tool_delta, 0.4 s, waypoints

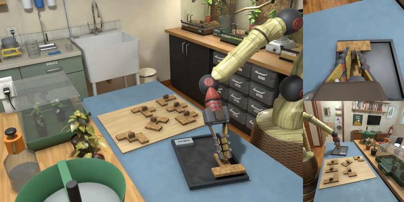R 234 668 858, 11 77 -63, -98 -1 -18, 15. Base. Camera 1524, -3 44 90, 100 6 0

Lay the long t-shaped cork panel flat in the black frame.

R499507504501501501492 B500500500
